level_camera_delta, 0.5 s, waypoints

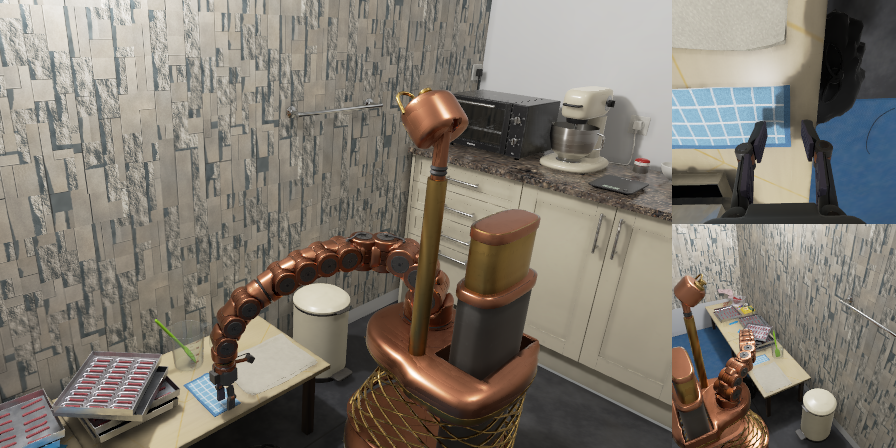R -297 1162 1378, 0 100 0, 69 0 -72, 44. Camera 1196, 2 37 93, 100 -5 0

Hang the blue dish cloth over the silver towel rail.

R498521503501500500500
